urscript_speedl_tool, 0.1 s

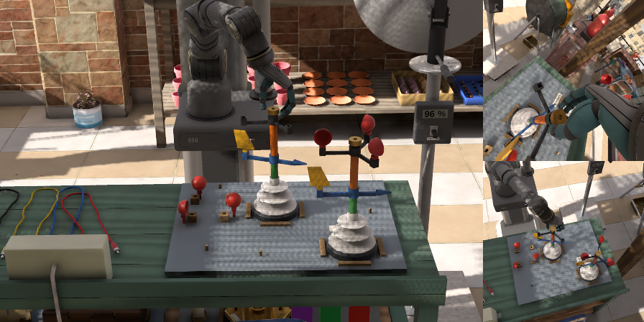R 52 738 1754, -22 98 4, 96 22 -18, 33, tips 13 16 105, 18 62 105, 3 62 105. Base. Camera 1891, -1 45 89, 100 3 0

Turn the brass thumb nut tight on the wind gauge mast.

speedl(in_tool([0.000, 0.000, 0.000, 0.00, 0.00, 0.00]), a=5)
rq_move(154)
set_thumb([-0.001, 0.021, 0.000])
set_index([0.000, -0.013, 0.001])
set_middle([0.000, -0.010, 0.000])
set_base([0.000, 0.000, 0.00])
